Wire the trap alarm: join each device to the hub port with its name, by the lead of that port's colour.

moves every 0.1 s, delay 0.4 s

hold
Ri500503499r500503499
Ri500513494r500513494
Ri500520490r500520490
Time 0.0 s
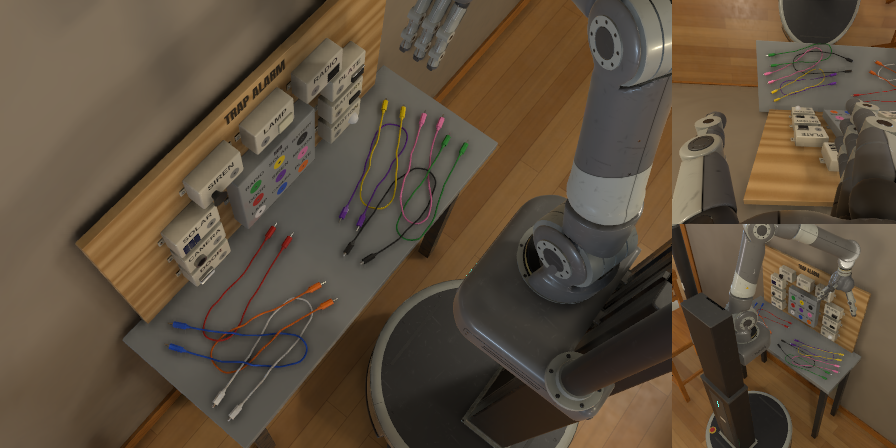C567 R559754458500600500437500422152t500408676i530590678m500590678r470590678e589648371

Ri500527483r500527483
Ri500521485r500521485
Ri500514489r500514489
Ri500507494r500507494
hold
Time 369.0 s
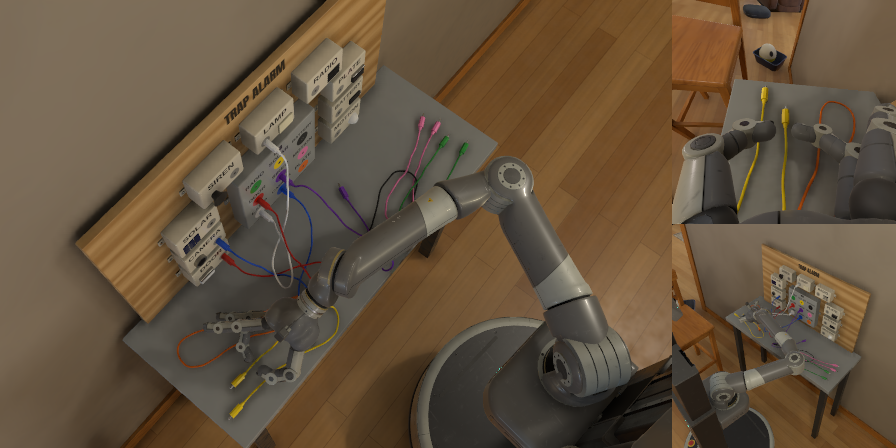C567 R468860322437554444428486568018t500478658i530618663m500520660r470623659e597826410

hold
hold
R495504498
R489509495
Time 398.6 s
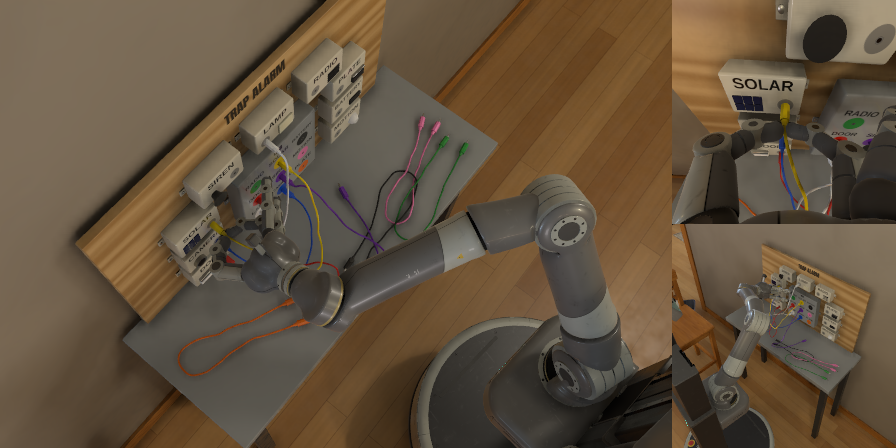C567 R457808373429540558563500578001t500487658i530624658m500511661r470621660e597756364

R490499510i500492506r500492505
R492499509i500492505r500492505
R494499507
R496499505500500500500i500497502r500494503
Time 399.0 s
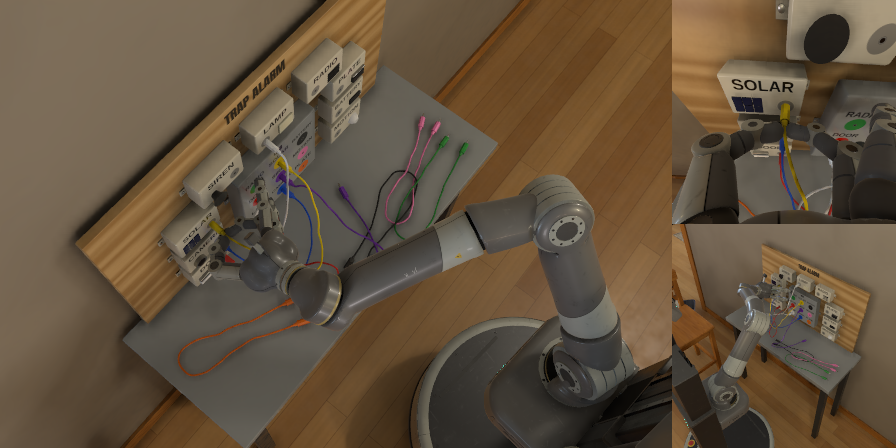C567 R456808373429540558563500578001t500488656i530614666m500512660r470611668e596757364

R499499503i500496502
R499499502r500496502
Ri500498501r500496502
Ri500497501r500496502
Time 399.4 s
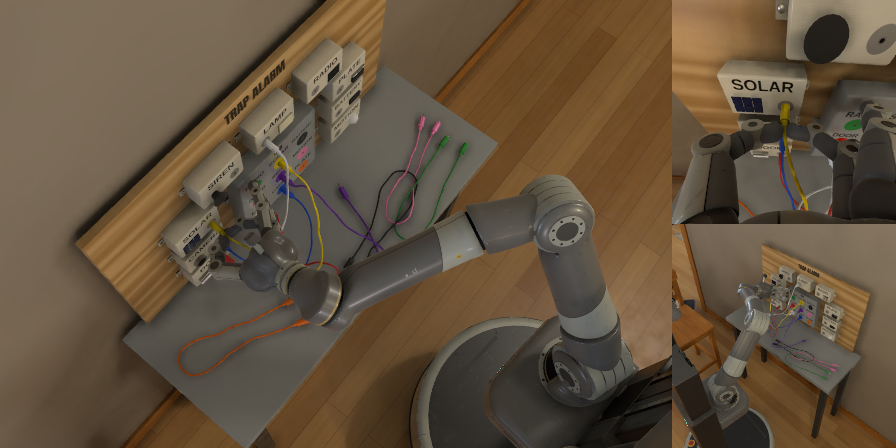C567 R456808373428540558563500578001t500488656i530605672m500512660r470603672e596757364

R498500503
hold
Ri500496502r500498500
Rr500499500
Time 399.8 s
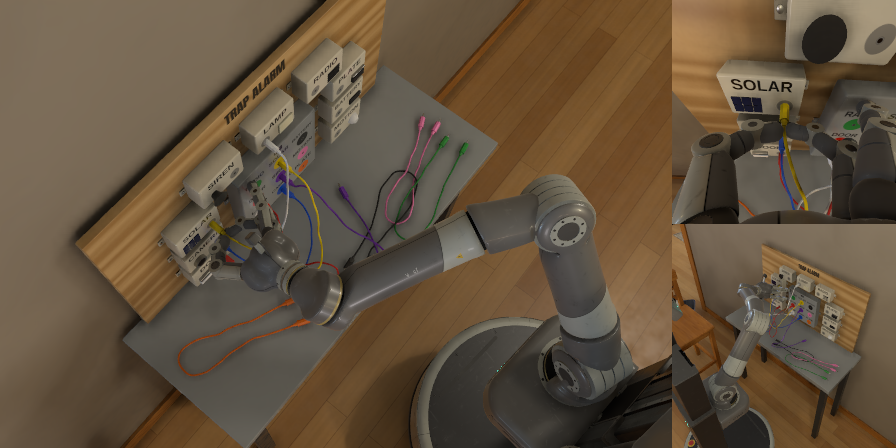C567 R457808373429540558563500578000t500487657i530602673m500511661r470598675e597756364

R499499501t500508494i500504498m500482488r500507496
R500499500t500498499i500517490m500497496r500520489
Rt500492501i500523486m500507499r500521487
Rt500491502i500521485m500510500r500519487
R501500499t500491502i500513490m500510501r500513490
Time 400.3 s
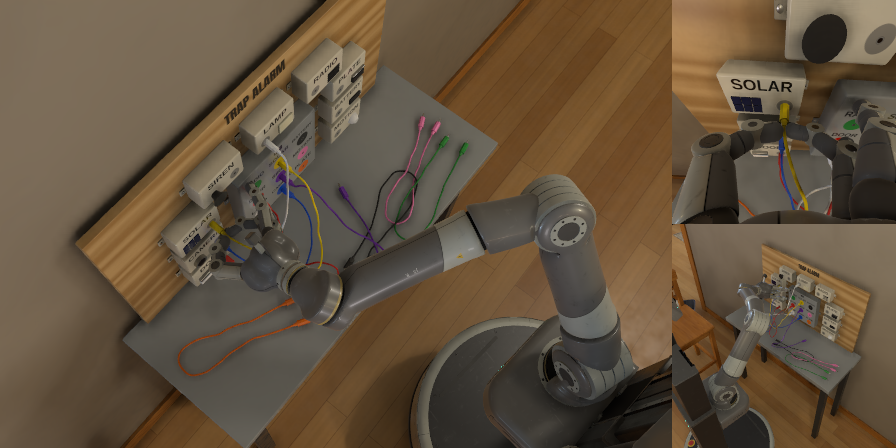C567 R457808374428540558563500578000t500487657i530597676m500511661r470595676e597756364

R503500498t500496501m500505501e502500502
R512498491t500499500m500501500e509494497
R522496483e518486488
R532489473500500499500e527478477
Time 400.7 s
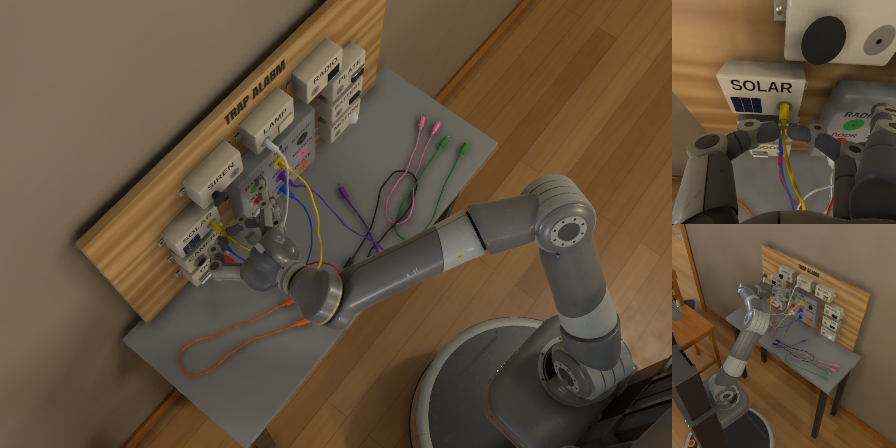C567 R457808374429540558563500578011t500482657i530618663m500516660r470617663e597756364

R538484470499500497500e535475469
R538481472498500495500e536477467
R535481475497501493500e533482471
R532484478496501492500e528489482
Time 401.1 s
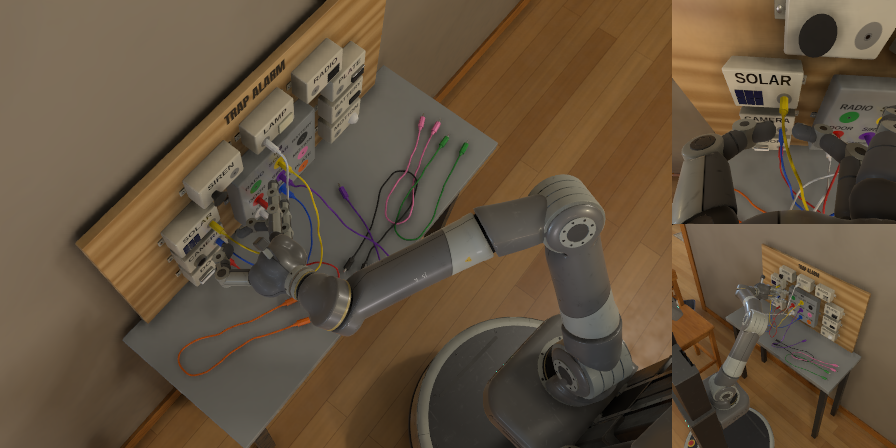C567 R462807369428539557562500578019t500478658i530625657m500520660r470625657e601753362

R533492484496501492500e523499506
R536498490497501494500e518508529
R538500493497501495500e517510535
R545501499497502495500e524510532
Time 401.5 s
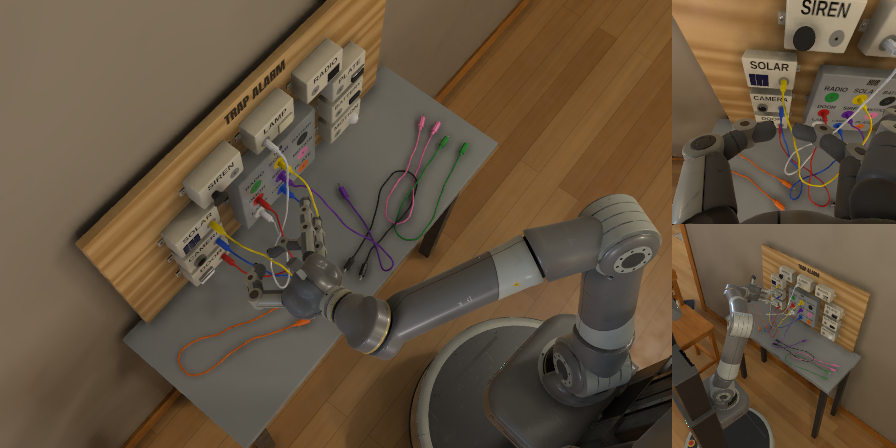C567 R478800357431545556562498578019t500478658i530625657m500520660r470625657e617743348

R553504507497503495500e533512531
R554508520498504496500e537516531
R550511531499505497500
R542518539500507497500
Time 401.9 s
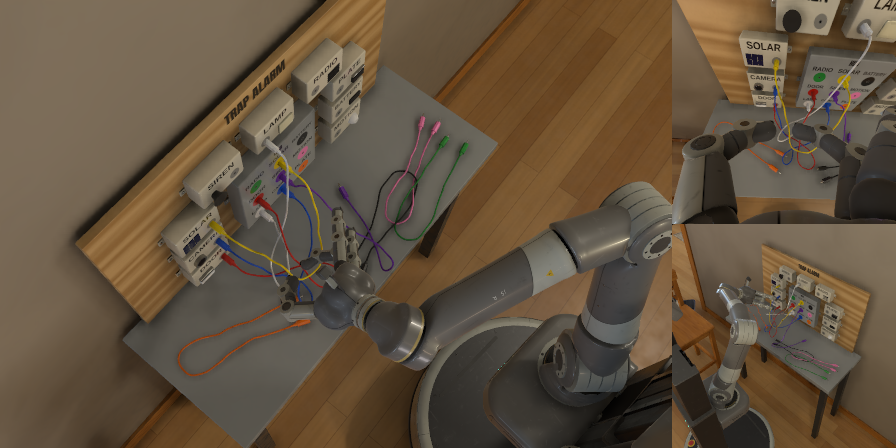C567 R494798352436554555563496578019t500478658i530625657m500520660r470625657e626745357

R535525544501509497500
R529531544501510497500
R527535543501510498500e516508506
R523540542502510498500e508504503
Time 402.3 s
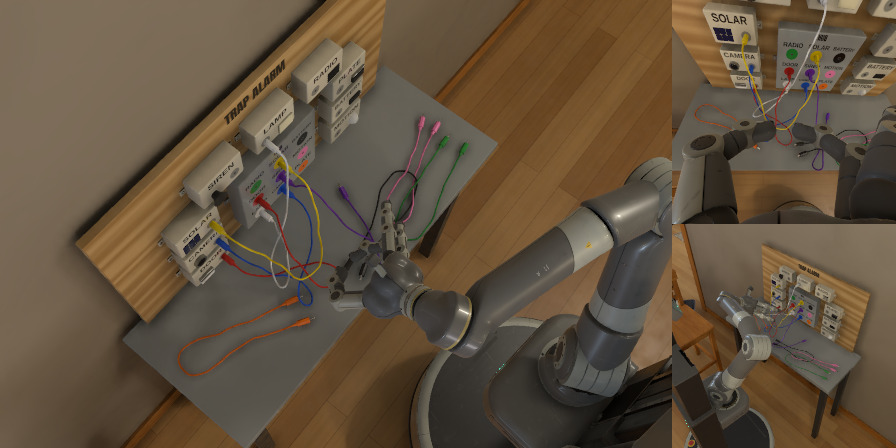C567 R516802359441558556566495575019t500478658i530625657m500520660r470625657e642752371

R518544539502511498500e498499499
R508546537502510498500
R498548537502508498500
R490545536502507499500e462496503
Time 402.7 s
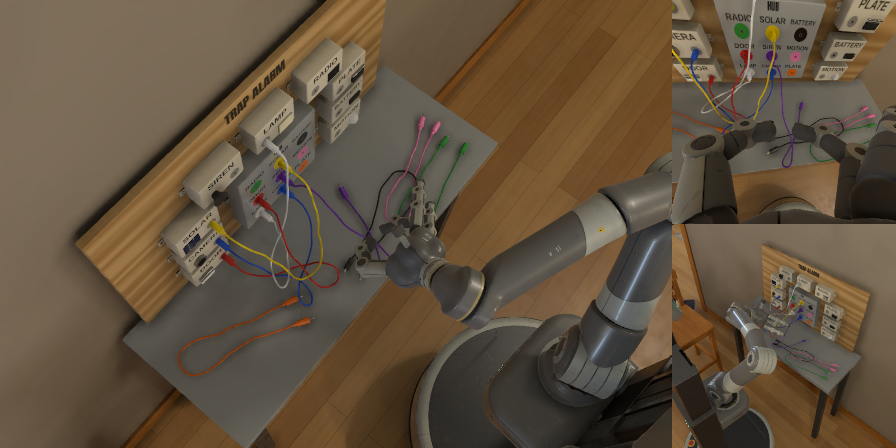C567 R530815379451559564575492565019t500478658i530625657m500520660r470625657e652757376

R484541534502506500500e458504512
R479538532502504500500e457513519
R476538529502503500500
R477533524502503500500
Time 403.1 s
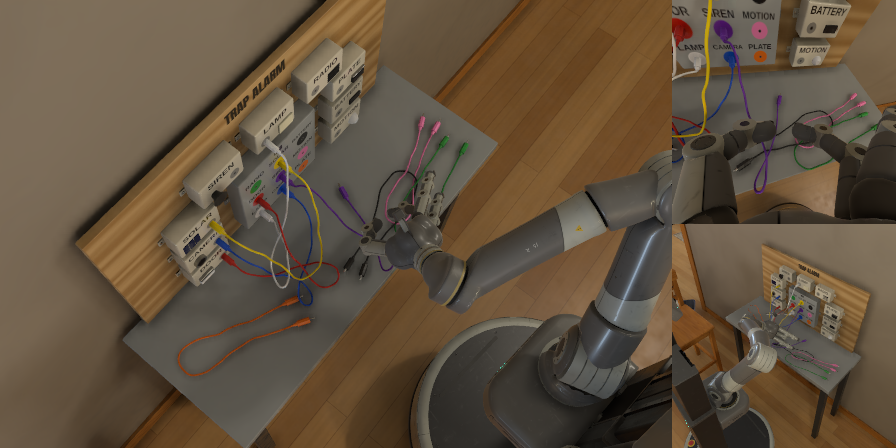C567 R534835396462558572583488554019t500478658i530625657m500520660r470625657e646756376

R481525518502502500500
R487515510
R494506504501500501500
hold
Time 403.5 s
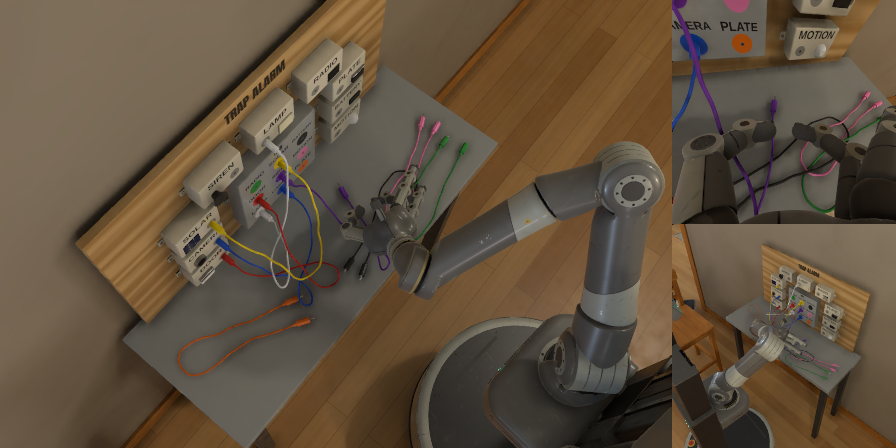C567 R526852410468556576587486547019t500478658i530625657m500520660r470625657e628760383

hold
hold
hold
hold
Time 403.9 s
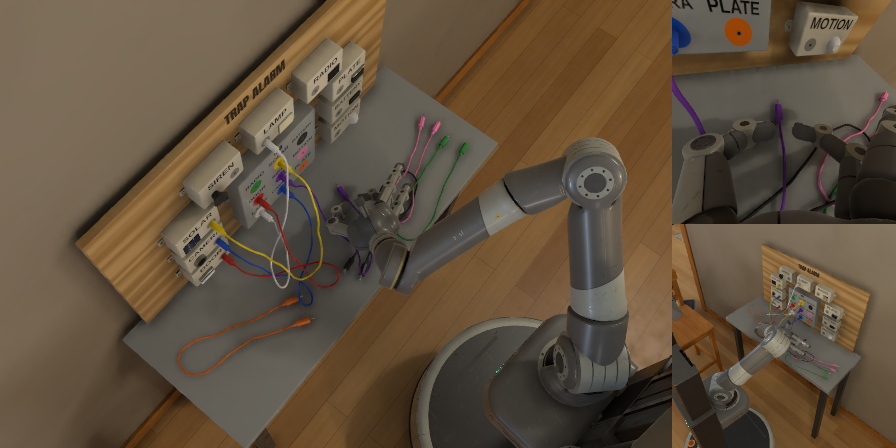C567 R520860416469554578588485545019t500478658i530625657m500520660r470625657e619766388

R497504506500495500500
R494508511500491500500
R492513515499492500500
R490514516500495501500
R491513514500497501500
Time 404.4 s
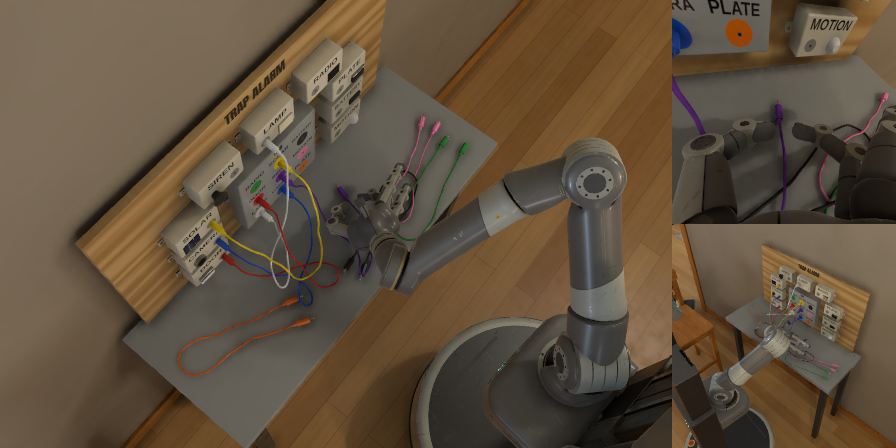C567 R520860416468554578588486546019t500478658i530625657m500520660r470625657e619766388

R495511509
R497505504
R499502501
hold
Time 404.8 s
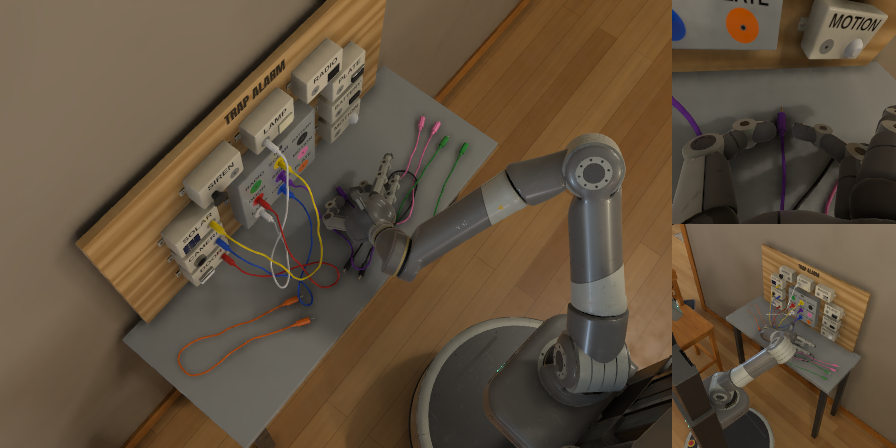C567 R516865422460554574583486554019t500478658i530625657m500520660r470625657e622772394

hold
hold
Rr500498501
Rt500506500m500495500r500499501
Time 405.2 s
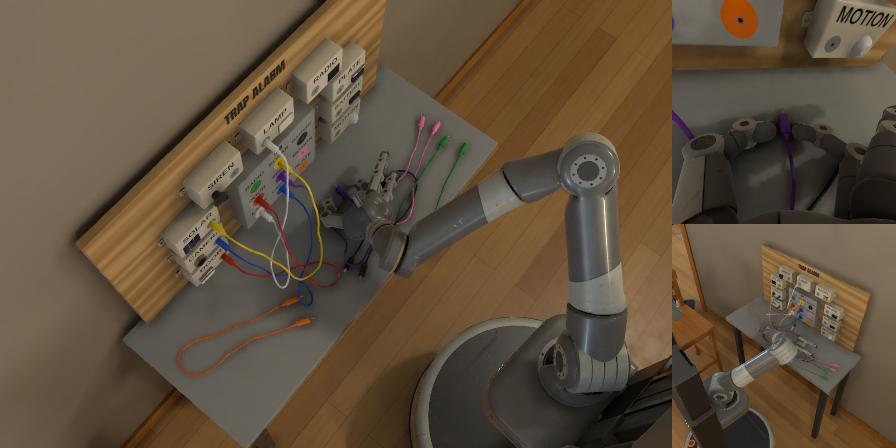C567 R515867424460554574582486555019t500478658i530625657m500520660r470626656e621775396

hold
Rm500495500
Rt500504500m500495500
Rt500503500m500499500
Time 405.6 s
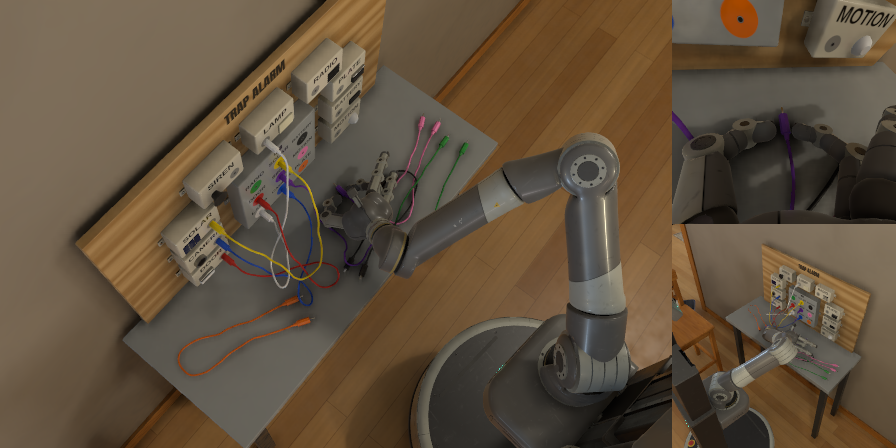C567 R515867424460554574582486555018t500478658i530625657m500520660r470625656e621775396

Rt500503500
Rt500501499m500495498
Rt500505496i500497503m500488494r500496504
Rt500509493i500493506m500481489r500492507
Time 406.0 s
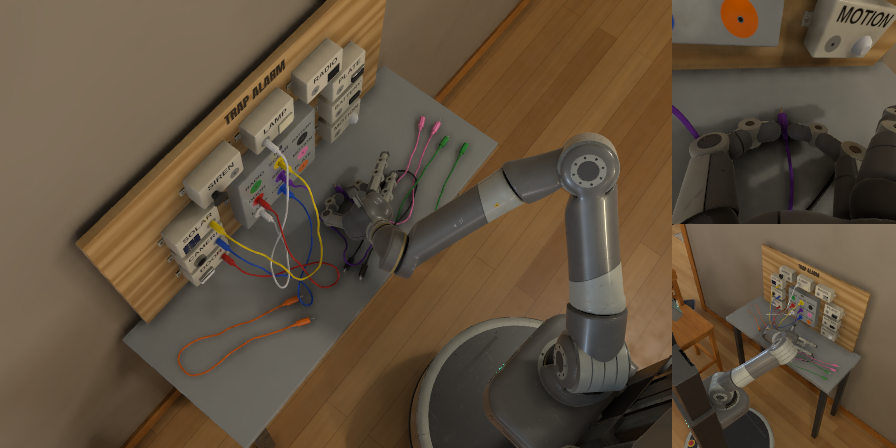C567 R515867424460554574582486555007t500484658i530625657m500514661r470625656e621775396

Rt500511492i500491507m500480488r500491508
Rt500512492i500492506
Ri500492506r500490508
Rt500513492i500492505r500489508
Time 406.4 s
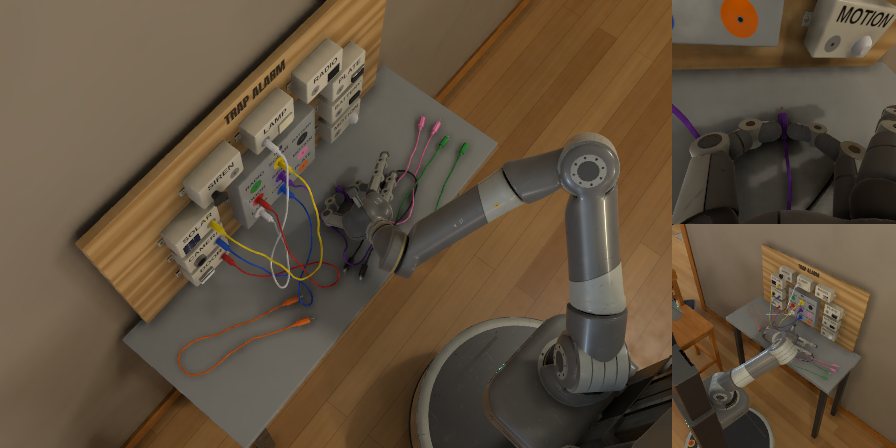C567 R515867424460554574582486555006t500484659i530623658m500514660r470625657e621775396

Ri500492505r500489509
Ri500492505m500480489r500489508
Ri500492505
Ri500492505
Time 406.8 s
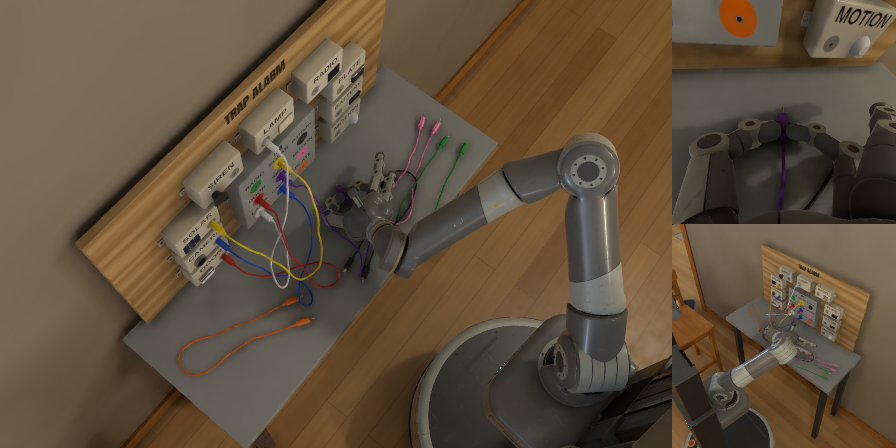C567 R515867424461554574582485555006t500484659i530613667m500513660r470620661e621774396

Rt500514491m500480488r500492506
R500494498t500519487i500498501m500473481e508499501
R504481495t500520486m500471479e515489493
R510466490498500502500r500493505e523476482
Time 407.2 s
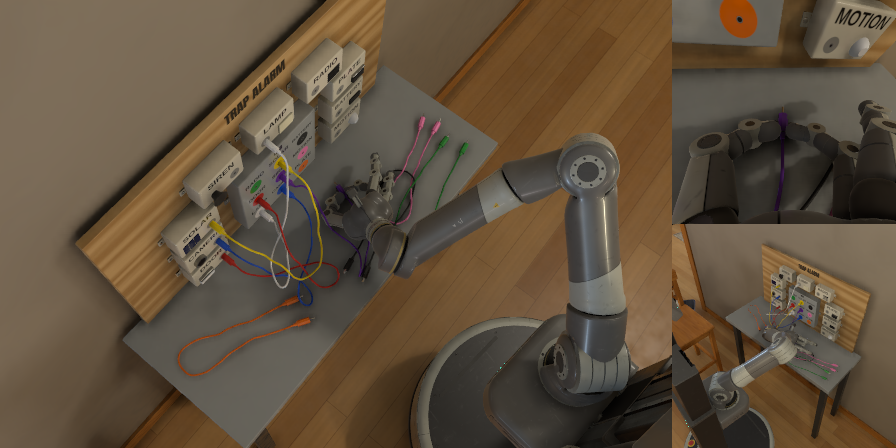C567 R515867424461554575582484555005t500484659i530602673m500512660r470617663e621774395

R517454484498501502500i500499500e530466470
R521450479497501501500t500521485r500497502e535464464
R522453476497500501500i500498501e537468463
R522455475497500501500i500497501r500498501e539476466
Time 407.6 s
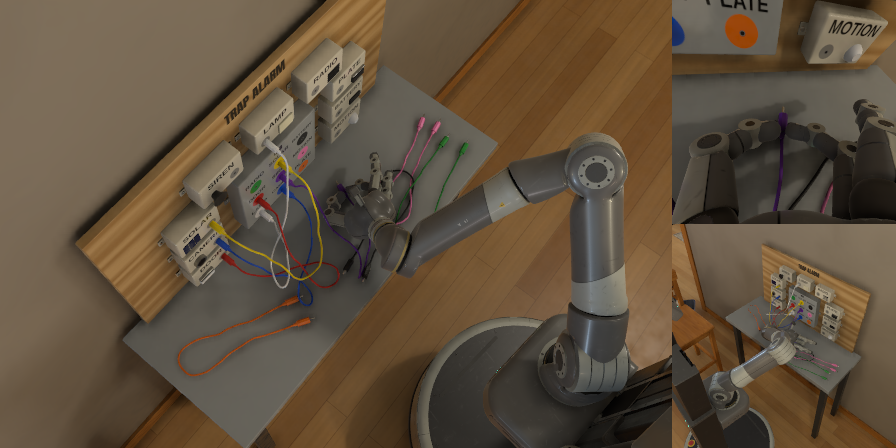C567 R517862422460555574582486555005t500484660i530599675m500512660r470611668e623772394

R521456474497499501500e541487474
R518455473497498501500e541496483
R515452471497496500500r500497502e540504492
R511447467497494501500e536509499
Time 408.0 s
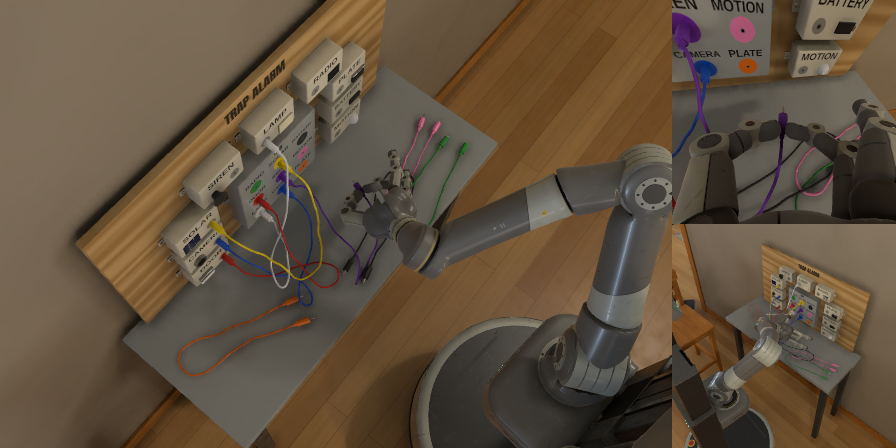C567 R526841413459557572583490555005t500484660i530597675m500512660r470608671e638758380

R502445466497492502500e525509502
R492447465497491502500e511506503
R480451464497491502500r500501499
R470455464498491503500
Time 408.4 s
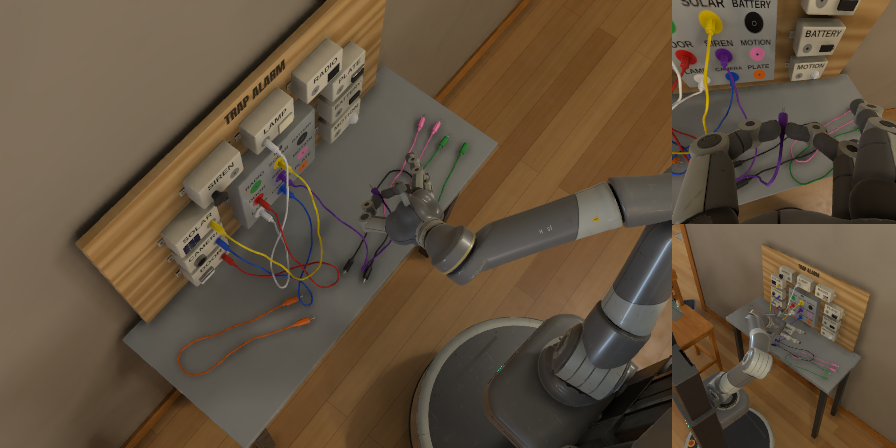C567 R533821400455559567580494559005t500484660i530595676m500512660r470605672e656755372

R459461466498492504500r500500499
R452467470498493504500r500497501
R446474476499494504500r500496502
R442478484501495503500r500494503
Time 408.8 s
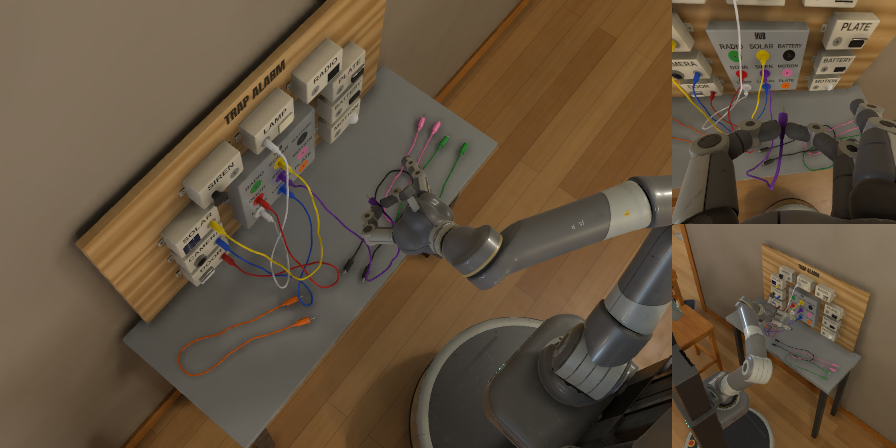C567 R528798384445560558572499569005t500484660i530595676m500512660r470604673e662757373

R447486498502496502500
R456494511502497501500
R461499519502498500500r500497501e469495489
R462501523502499500500e469498493
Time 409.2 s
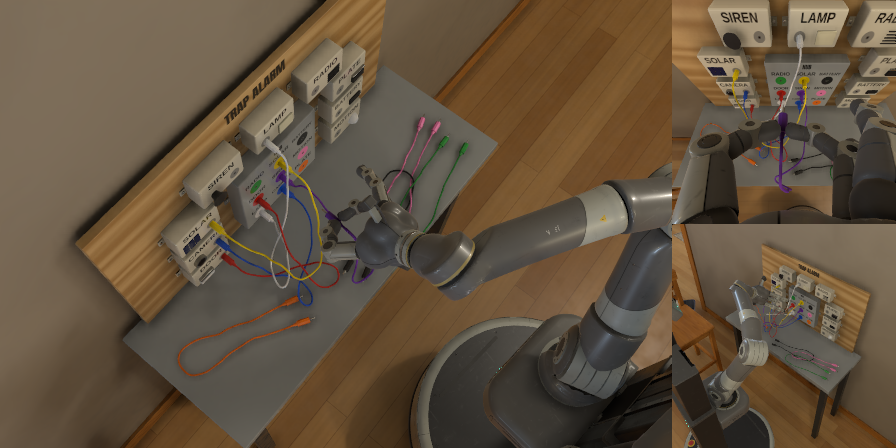C567 R506785372437559551565504576005t500484660i530595676m500512660r470601674e646750368

R463502525e468505504
R466503529e469508509
R471502525
R479501518
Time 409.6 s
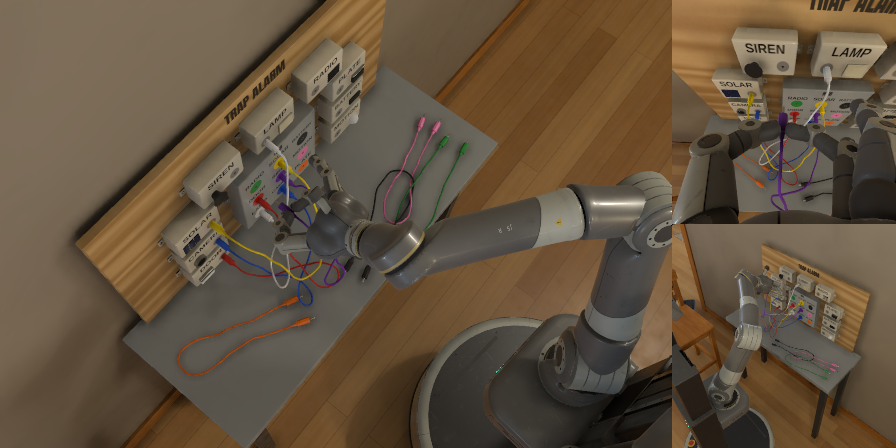C567 R487782376436558551563501578005t500484660i530595676m500512660r470596676e630746360

R490502510501500500500
hold
hold
hold
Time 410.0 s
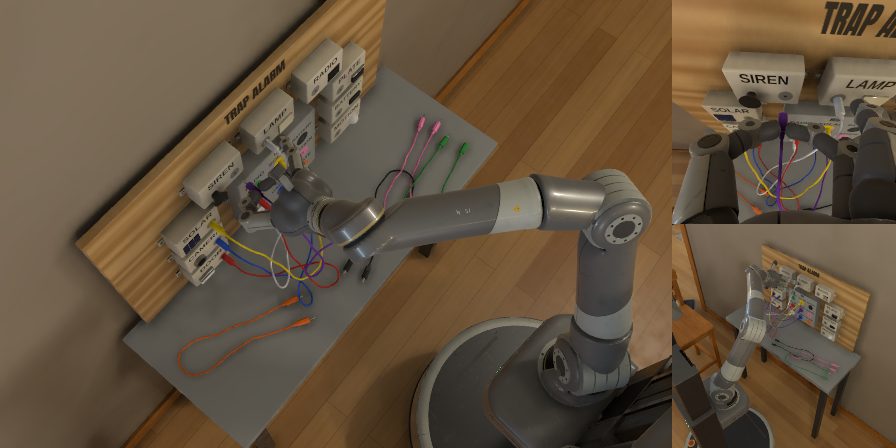C567 R473783386436557551562501578005t500484660i530595676m500512660r470595676e616749363

hold
hold
hold
hold
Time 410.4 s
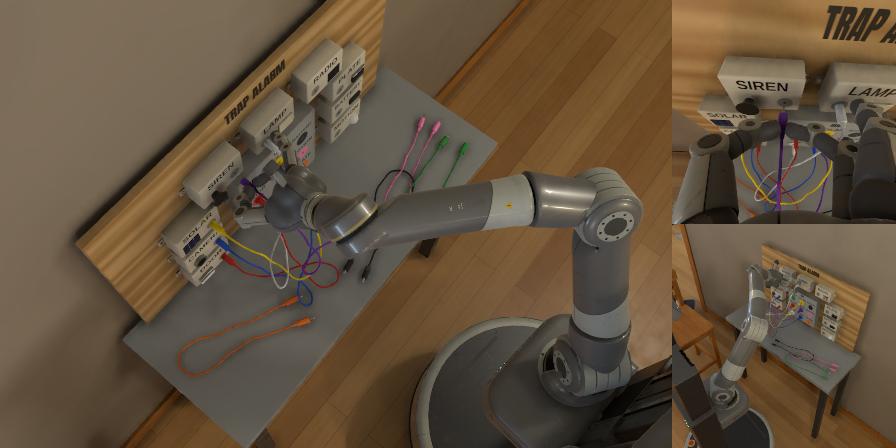C567 R471783388436557551562500578005t500484660i530595676m500512660r470595676e613750364

hold
Ri500511494m500471479r500511495
Ri500517490r500517490
Ri500517490r500517490
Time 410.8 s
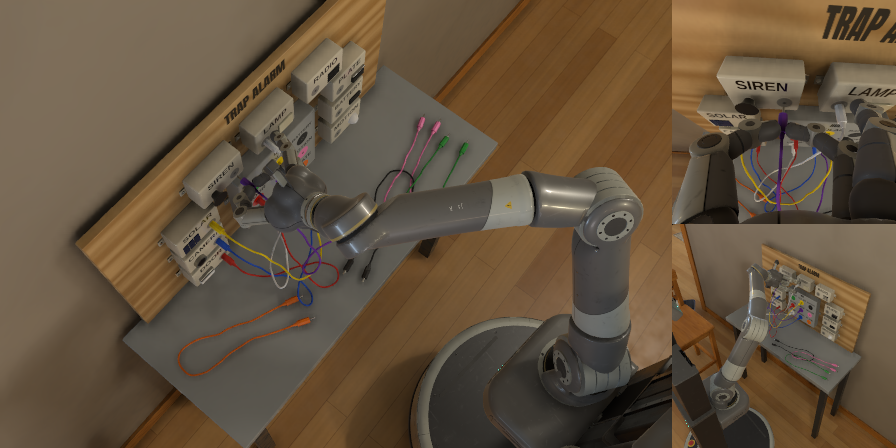C567 R471783388436557551562500578005t500484660i530595676m500512660r470595676e613750364

Ri500516489r500516489
Ri500513491r500514489
Ri500510492r500512490
Ri500508494
